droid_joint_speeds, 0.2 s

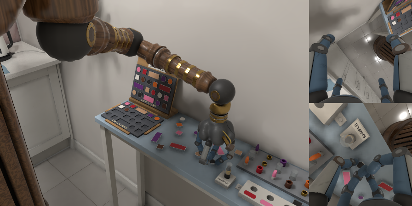R joints -18 72 111 122 117 82 -11, 403 -543 23, 0 0 -100, 12 99 0, 25, tips 0 -22 179, 34 0 132, 0 23 178, 17 0 149. L joints 54 99 -87 110 -80 90 -34, 642 257 329, 0 0 -100, 0 -100 0, 195, tips 0 110 179, 110 0 179, 0 -110 179, -110 0 179. Torso joints 416. Base. Camera -353 -693 709, 76 39 -52, 46 -89 0

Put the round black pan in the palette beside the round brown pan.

[0.00, 0.00, 0.00, 0.00, 0.00, 0.00, 0.00, 0.89, 0.000, 0.017, 0.000, 0.000, 0.000, 0.000, 0.000, -0.015, 0.000, 0.000, 0.000, 0.000, 0.00, 0.00, 0.00, 0.00, 0.00, 0.00, 0.00, 0.00, 0.000, 0.000, 0.000, 0.000, 0.000, 0.000, 0.000, 0.000, 0.000, 0.000, 0.000, 0.000, 0.000, 0.000, 0.000, 0.00]
